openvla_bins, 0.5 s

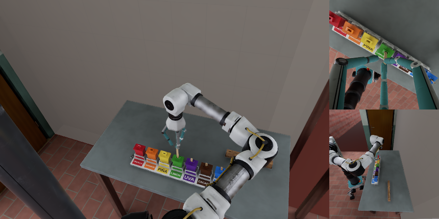R 56 172 1134, 5 71 70, 94 21 -28, 9, tips 0 -22 200, 5 3 199, -5 3 199. Base. Camera 1131, -8 -71 -70

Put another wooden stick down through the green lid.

131 157 157 128 128 128 17 128 128 128 128 128 128 128 128 128 128 128 128
